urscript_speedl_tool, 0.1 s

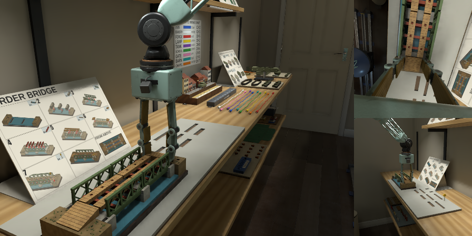R -56 337 784, 0 100 0, -89 0 45, 65. Camera 430, 0 29 96, 100 0 0

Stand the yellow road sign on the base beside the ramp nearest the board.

speedl(in_tool([0.002, -0.002, -0.043, 0.00, 0.00, 0.00]), a=5)
rq_move(151)
